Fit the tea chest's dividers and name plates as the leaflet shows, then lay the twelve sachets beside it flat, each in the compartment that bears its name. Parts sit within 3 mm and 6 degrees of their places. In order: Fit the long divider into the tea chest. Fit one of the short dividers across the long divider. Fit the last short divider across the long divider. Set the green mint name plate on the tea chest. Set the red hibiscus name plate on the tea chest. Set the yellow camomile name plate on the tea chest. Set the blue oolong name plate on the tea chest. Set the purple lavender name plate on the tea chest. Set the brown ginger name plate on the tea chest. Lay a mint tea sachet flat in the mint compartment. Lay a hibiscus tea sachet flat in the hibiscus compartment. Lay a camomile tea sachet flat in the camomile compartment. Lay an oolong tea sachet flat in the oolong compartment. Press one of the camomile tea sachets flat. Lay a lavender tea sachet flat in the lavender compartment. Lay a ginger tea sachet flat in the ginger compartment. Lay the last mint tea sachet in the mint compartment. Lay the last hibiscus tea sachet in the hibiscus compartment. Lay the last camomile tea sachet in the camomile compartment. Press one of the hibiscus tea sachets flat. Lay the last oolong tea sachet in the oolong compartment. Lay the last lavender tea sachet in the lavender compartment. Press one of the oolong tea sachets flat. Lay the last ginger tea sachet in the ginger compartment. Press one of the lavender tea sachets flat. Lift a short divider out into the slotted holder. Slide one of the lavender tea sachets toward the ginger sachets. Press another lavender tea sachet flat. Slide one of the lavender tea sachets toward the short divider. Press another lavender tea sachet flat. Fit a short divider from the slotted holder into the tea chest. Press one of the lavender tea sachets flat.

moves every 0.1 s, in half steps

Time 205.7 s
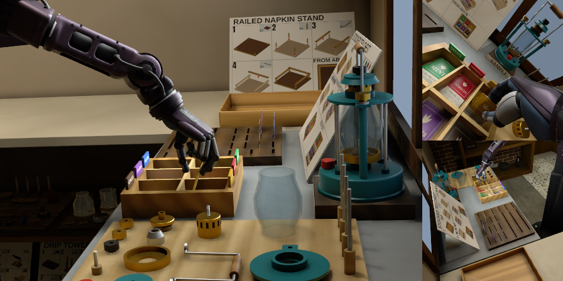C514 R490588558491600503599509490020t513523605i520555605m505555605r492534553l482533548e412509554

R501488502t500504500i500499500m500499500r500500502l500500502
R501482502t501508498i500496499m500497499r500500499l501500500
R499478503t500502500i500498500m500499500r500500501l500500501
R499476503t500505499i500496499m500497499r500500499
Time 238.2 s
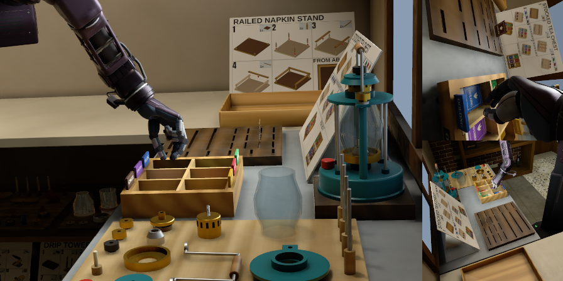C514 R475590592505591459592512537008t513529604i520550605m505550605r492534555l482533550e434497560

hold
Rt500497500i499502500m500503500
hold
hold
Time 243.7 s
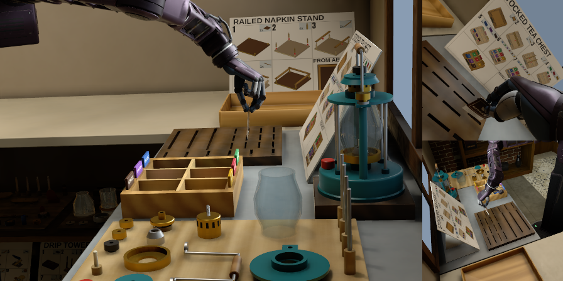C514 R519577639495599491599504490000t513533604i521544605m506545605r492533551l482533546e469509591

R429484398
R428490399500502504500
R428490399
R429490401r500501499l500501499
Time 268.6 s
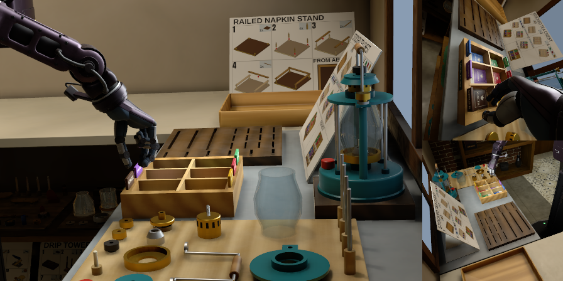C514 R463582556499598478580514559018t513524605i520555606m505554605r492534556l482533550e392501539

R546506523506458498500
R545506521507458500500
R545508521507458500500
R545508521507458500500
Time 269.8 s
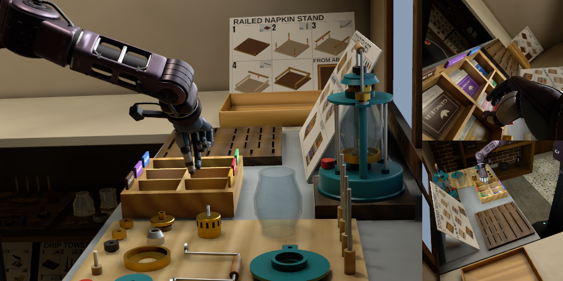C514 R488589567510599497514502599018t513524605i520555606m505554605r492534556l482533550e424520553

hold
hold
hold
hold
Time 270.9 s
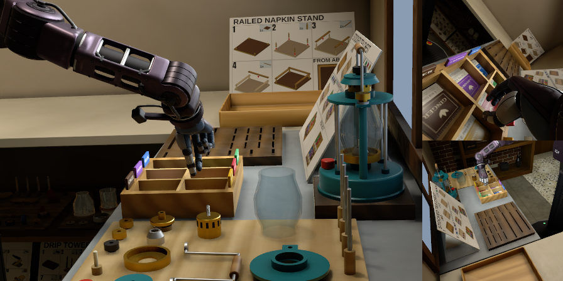C514 R489590568510599498512501599018t513524605i520555606m505554605r492534556l482533550e424520553

R497512499
R493524497501500502500t500506500i500493500m500495500
R493532497
R497530499i500492499m500494500
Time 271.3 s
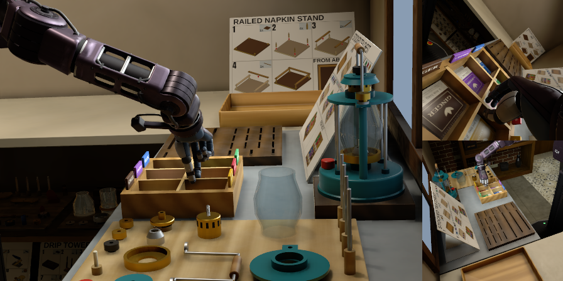C514 R488594567509600499512500599011t513528605i520550606m505551606r492534556l482533550e425522554

R499520503t500505500i500492499m500494500
R499508503t500505500m500494500
Rt500502500i500499500m500494500
Rt500504499i499497499m500499499r500500499
Rt501509497i498496498m500498498r500500498l500500498
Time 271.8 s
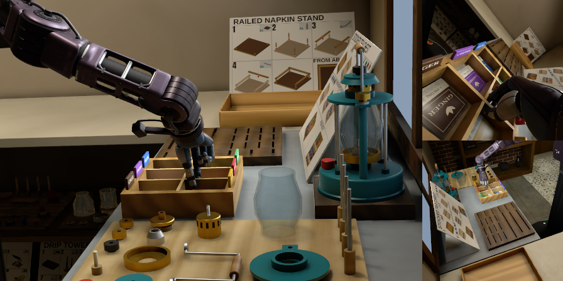C514 R488597567509600499512500599003t513530605i521546606m505545606r492534556l482533550e426524556

Rt501511496i498494498m500497497r500500497l501500498
Rt501511496m500495497
Ri499493498r500500498l501501498
Rt501510497m499495498r500500498
R498496501r500500498l500500498
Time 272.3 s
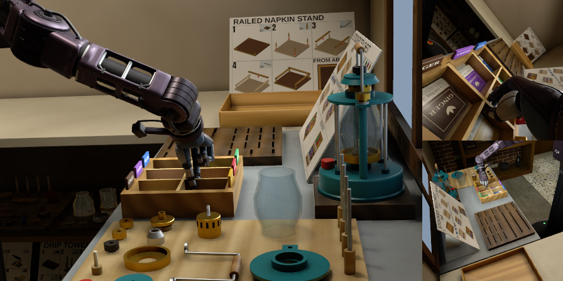C514 R488597567509600499512500599002t513531605i521545606m506546605r492534552l483534547e426524556

R498484501
R498468501r500500498l500500498
R498454501
R498448501
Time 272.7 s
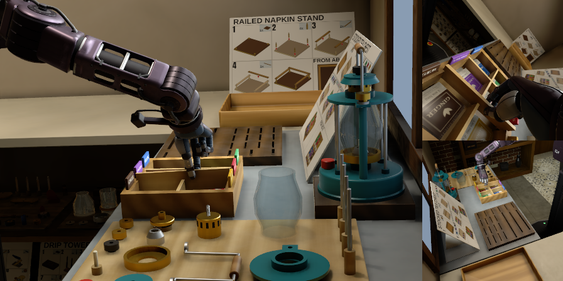C514 R488591567509600498512500599002t513531605i521545606m505546605r492534550l482534545e424521554

R499448503r500501498l500501498
R499446503
R498436508502502499500
R497426518502506499500e481460479
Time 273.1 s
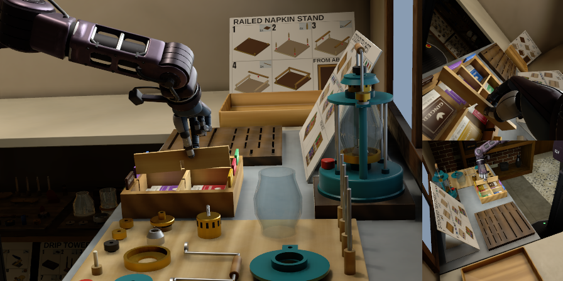C514 R488580568510599499513500599002t513531605i521545606m505545605r492534548l482534543e422517550

R498430544499518498500r500501499l500501499
R498446570499530498500
R496474590499538498500
R498498596500540500500
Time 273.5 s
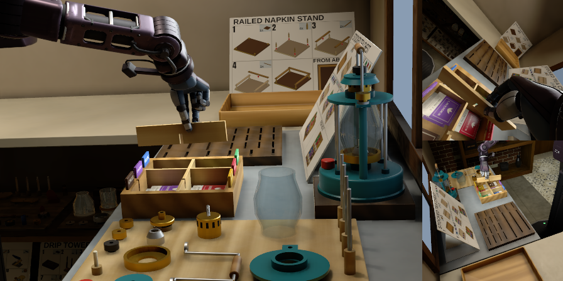C514 R488572580510599495532501595002t513531605i521545606m505545605r492535547l482535542e417510546

R497510599500542500500
R498514601499542498500
R498514601499542498500
R497514602501542497500
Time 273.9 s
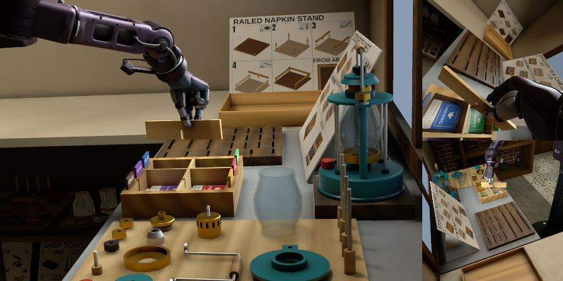C514 R487575599509599492556502583002t513531605i521545606m505545605r492535547l482535542e418511547

R497514599501542497500
R497514602501542497500
R500514600499542498500e550540541
R500514600499544498500e554548551
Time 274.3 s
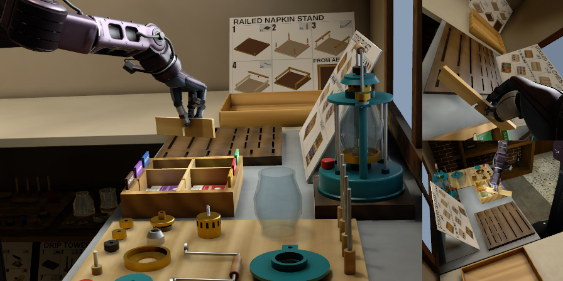C514 R487578617508599489576502566002t513531605i521545606m505545605r492535547l482535542e426517553

R501512597499544498500e558548560
R499514598501544497500
R499514598498544497500
R499514598498542497500
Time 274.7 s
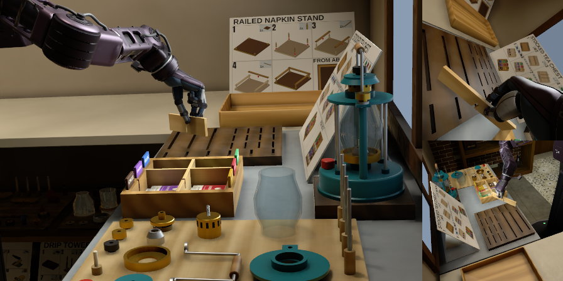C514 R487580635505599486591501542002t513531605i521545606m505545605r492535547l482535542e437527566

R498512596499540498500e557538599
R496512598500538500500e577484605
R496514598500538500500e602414622
R500514595499540498500e604380647
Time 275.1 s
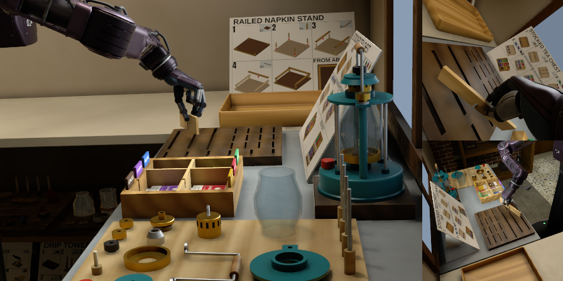C514 R486583654502599485598501518002t513531605i521545606m505545605r492535547l482535542e451526587

R501516590498542497500e578392662
R500518588498542497500e545430666
R497524573499534498500e519462633
R496528553499524498500i498493497m500496498r499501499e503488598
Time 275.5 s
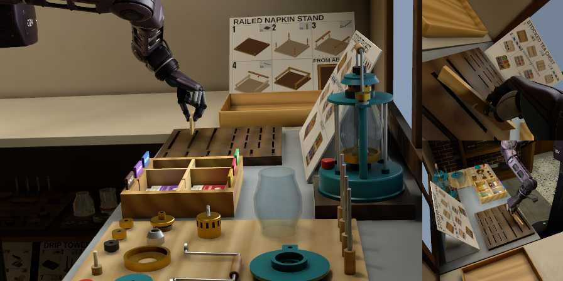C514 R486588669500599483600499493002t513531605i521545606m505545605r492535547l482535542e462510616

R496522527500512500500e499500553
R498510511
hold
hold
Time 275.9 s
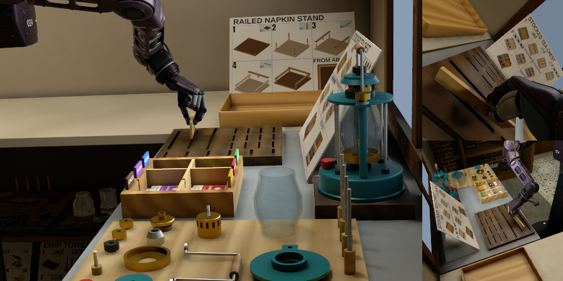C514 R486590671500599484599499490002t512531605i521544605m505546605r491536547l482535542e462510623

R498504501502510499500e499498510
R499508498503518498500e499494517
R500510500503516498500e499498520
R500508500502508499500
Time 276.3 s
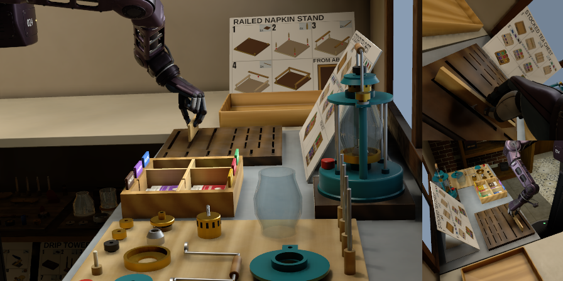C514 R486591671499599485598498481002t512531605i521544605m505546605r491536547l482535542e461510625

R498506501t503511497
R496506500
R494506502
R494506502e498516497
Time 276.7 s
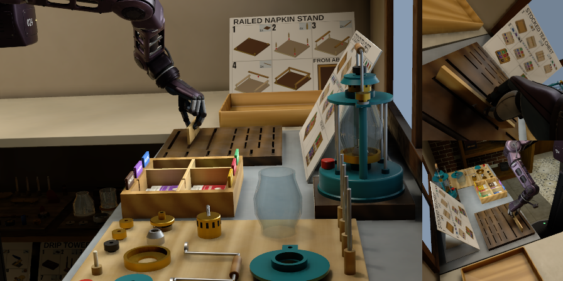C514 R486593671499599485598498481002t513531605i521544606m505546605r491536547l482535542e461511625

R492504503
R493504500
R497506502
R502506503
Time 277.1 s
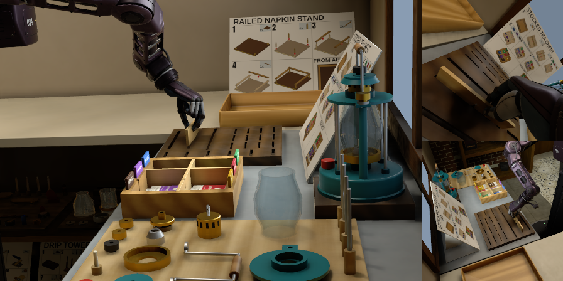C514 R485593671499599485598498481002t513531605i521544606m505546605r491536547l482535542e461513625

R503506505503500498500
R501506502506500498500e502494499
R497506499506500498500
R497504499504500500500
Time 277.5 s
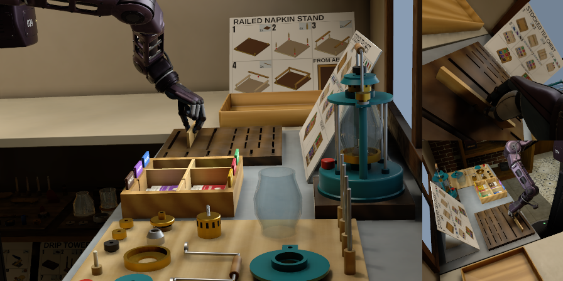C514 R486595671500599488598498481002t513531605i521544606m505546605r491536547l482535542e461513625

R496502500
R494504499503500501500
R496506498504500500500
R500506496506500498500
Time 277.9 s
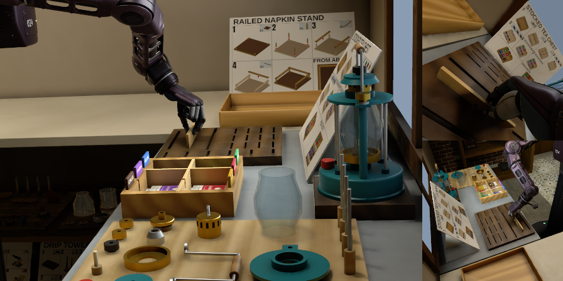C514 R485596671500600491598498481002t513531605i521544606m505546605r491536547l482535542e461513624

hold
hold
hold
Rt502509497i498496498m500497499
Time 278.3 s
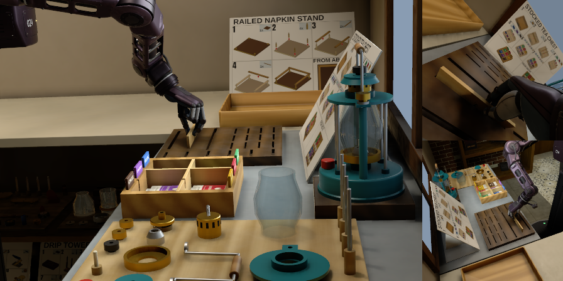C514 R485596670500600492598498481002t513531605i521544606m505546605r491536547l482535542e461514623

R498498501t501503499i499498499m500499499
Rt500499500i500501500m500501500
Rt500497500i501503500m500503500
R498496501t500495500i500505500m500505500
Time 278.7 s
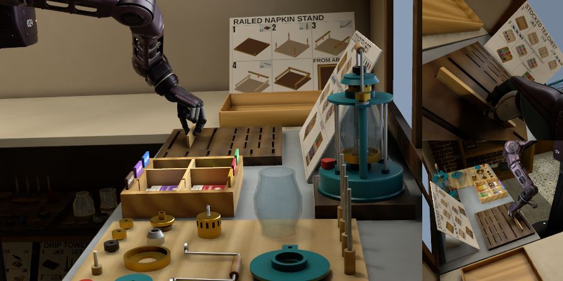C514 R485596670500600492598498481006t513528605i521546605m506548606r491536547l482535542e461513623

R498494501t500499500i500503500m500502500r500500501l500500501
R498486501t500498500i499505500m500503500r500499503l500499503
R498478501t500502500i499501500m500499500r501497504l501498505
R497472499r500498505l500499503
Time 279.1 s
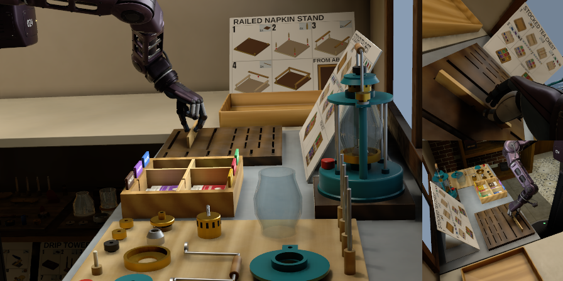C514 R485593670500600492598498481011t513527605i520551605m506550606r492534550l482534546e461512622

R497470495r500499503l501499504
R495470470497500502500r500500502l500499503
R489472443495500503500r500500502e506464453
R485478410492498505500e503460431
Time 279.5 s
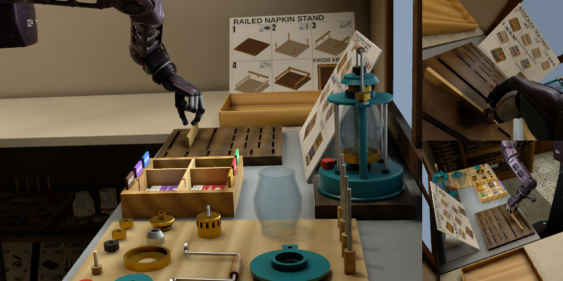C514 R485589665499600491598499481009t513528605i520550605m506549606r492533553l482533549e462507617

R480486392490498506500r500500502l501500501e498462420
R480490380488496508500e495450422
R479494378488496508500e491452423
R479496378488498508500r500500501
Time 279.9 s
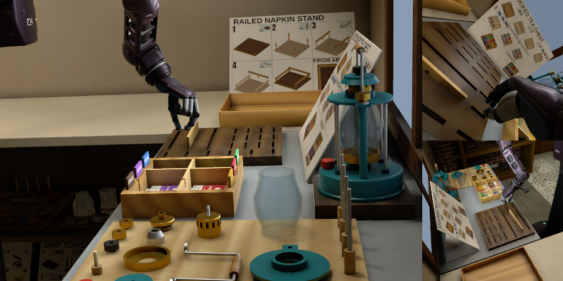C514 R481586640495598483599502484009t513528605i520550605m506549606r492533555l482533550e462498602

R477498379488498508500
R479496378490498506500
R479496378490496506500
R479496378488498508500e447498396
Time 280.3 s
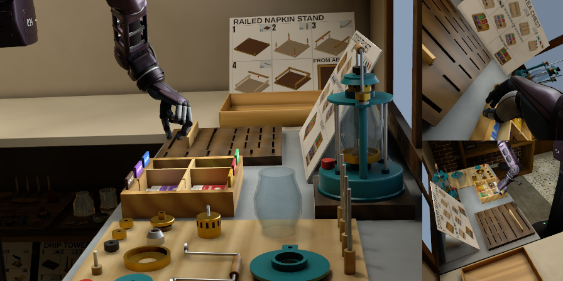C514 R477586617491597477599506485009t513528605i520550605m506549606r492533555l482533550e456495584

R478496381487498506500e432514387
R480496380487498506500e415524379
R479498378488496508500
R481498382490496506500
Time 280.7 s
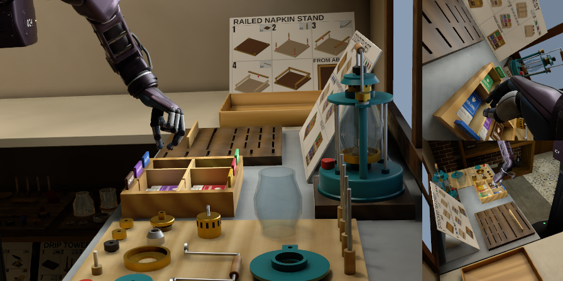C514 R473585593487594470599509486009t513528605i520550605m506549606r492533555l482533550e441497563

R478502385489496505500
R481508393489498505500
R482516402489498505500
R488526434
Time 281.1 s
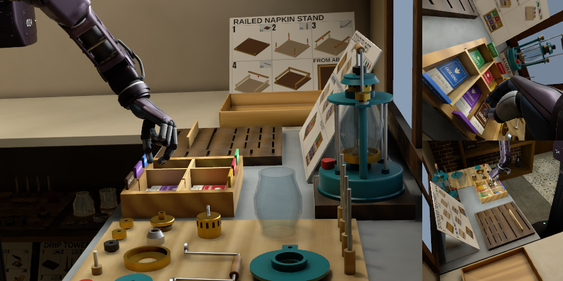C514 R470587573485592463599511488009t513528605i520550605m506549606r492533555l482533550e428497551

R494532466497500502500
R497542488498500501500e451580479
R500548493e459582484
R494546483e464566488
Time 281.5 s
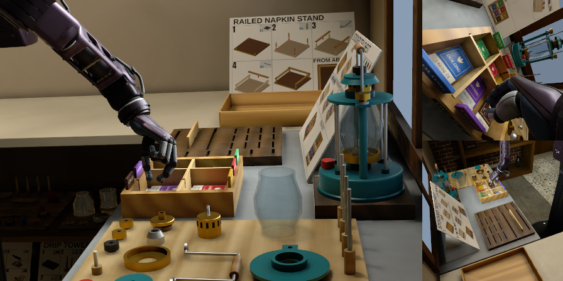C514 R470596570484591463598512488009t513528605i520550605m506549606r492533555l482533550e422507549

R496536486497500499500e487536499
R498520497e493520500
hold
R501500502
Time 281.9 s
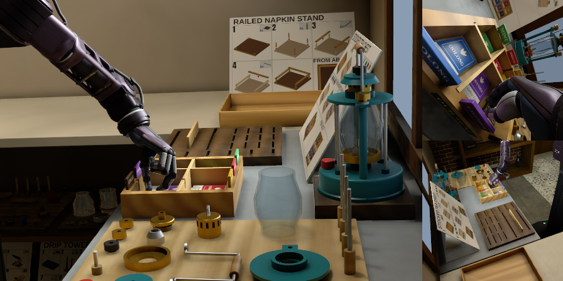C514 R469599569484591462598512488009t513528605i520550605m506549606r492533555l482533550e420511548

hold
hold
R500506504
R500510504
R500512504
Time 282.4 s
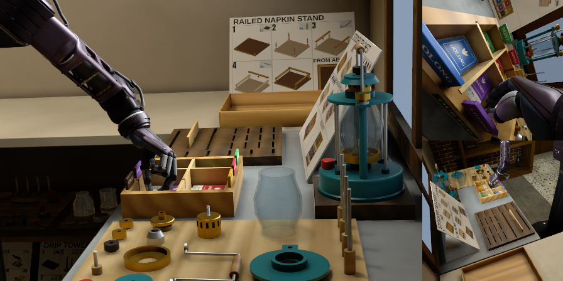C514 R470601569484591462599512488009t513528605i520550605m506549606r492533555l482533550e421512549

R499508503
R499506503
hold
R501500502
R502500503t500501499
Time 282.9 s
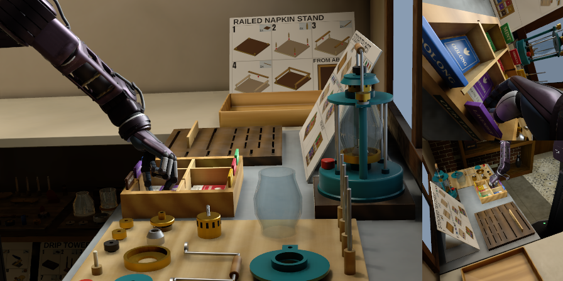C514 R470602569484591462599512488009t513528605i520549605m506549606r492533555l482533550e422513549

R504500502
R504500502
R504498502
R505498504
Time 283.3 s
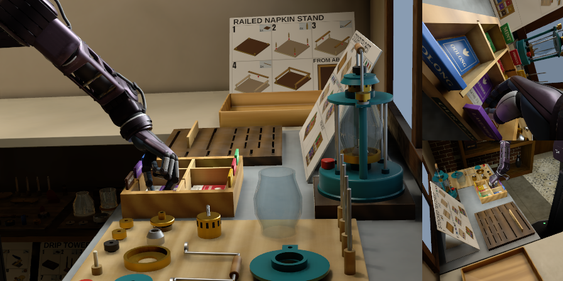C514 R470602569484591462598512488007t513529604i520549605m506549606r492533555l482533550e422513550

hold
hold
hold
R500490500
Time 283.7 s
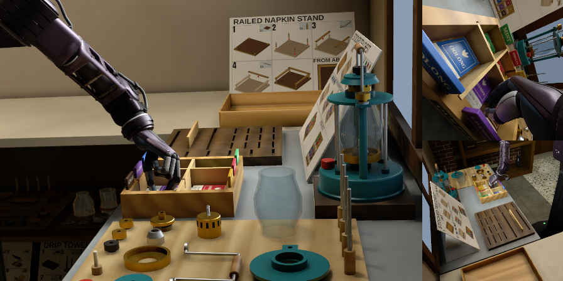C514 R471602569484591462599512488008t513529604i520549605m506549606r492533555l482533550e422513550

R500480500502498499500
R498464501
R499454503503500498500
R502446511513502494500
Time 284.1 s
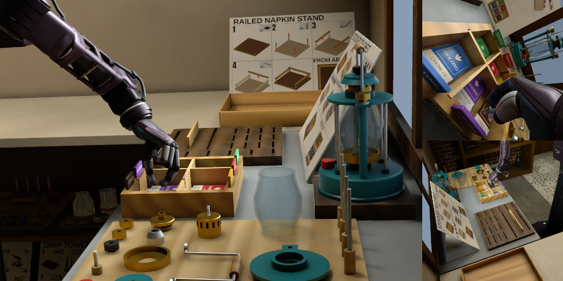C514 R471595569485592463599511488008t513529604i520550605m506549606r492533555l482533550e420510548

R505446518525502491500
R506456525535502487500
R506470525538502485500
R507480526540502484500
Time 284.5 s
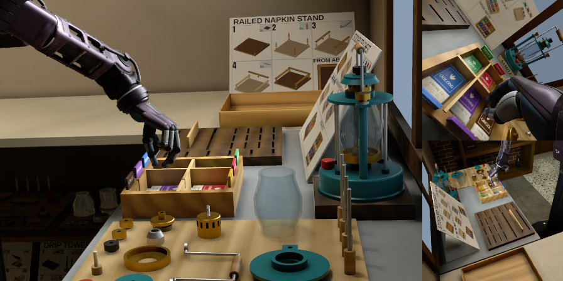C514 R473588574493599485599506489008t513529604i520550605m506549606r492533555l482533550e412507544

R507484526538502485500
R506486525535502487500
R505488518530502490500
R503492512519502493500
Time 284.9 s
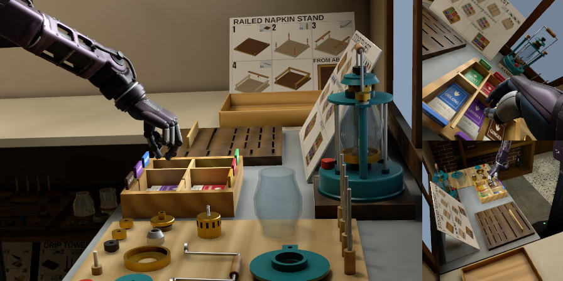C514 R474585578500600504599501488008t513529604i520550605m506549606r492533555l482533550e407506542

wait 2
R499500503
hold
Rt503501500i501504501m500501500
Rt522510497i502520502m500513504r500499504l500500501
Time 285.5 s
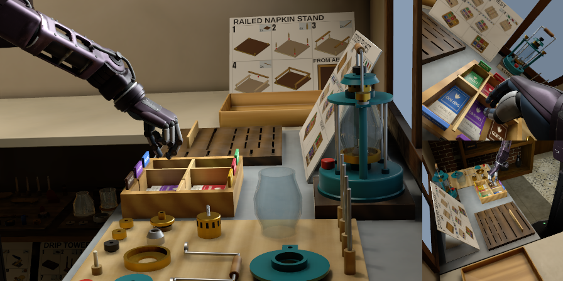C514 R474585579501600508599500488008t513529604i520550606m506549606r492533555l482533550e406506542

Rt538525487i503549493m500539503r499507528l499500512
Rt538538474i503557483m499565490r494542545l493517533
Rt519544465i500547478m498563478r494580528l486552532
Rt498537469r495581499l484566511
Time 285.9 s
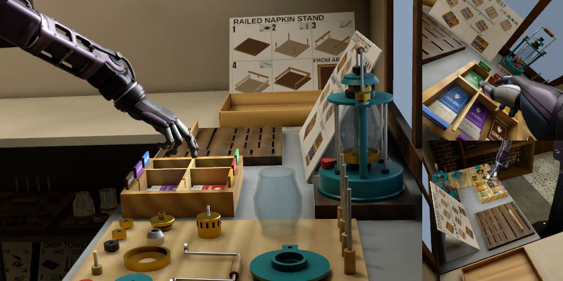C514 R474585579501600508599500488033t557564582i523608593m505611601r488570602l477548583e406506542

Rt494521480i499510491r497551481l488550493
Rt495507494i499500500m499503497l496521489
Rt500494504i494481514m499483512r500497502l499504497
Rt495482511i491454522m499443516r502459517l502483509
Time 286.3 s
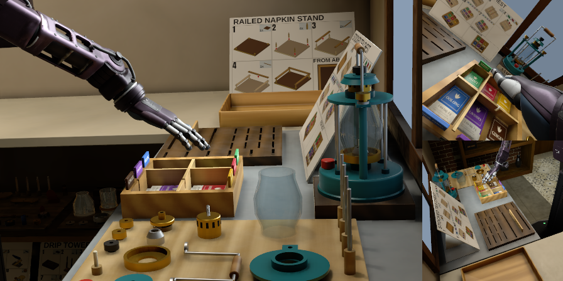C514 R474585579501600508599500488021t551583565i521612591m504623592r485619585l466597577e406506542

Rt485471511i494436516m501417489r505424501l509452507
Rt474464502i498443504m502431465r506424469l515438482
Rt475470495i500466497m503466462r504454459l512454466
Rt482479493m501492480l508482468
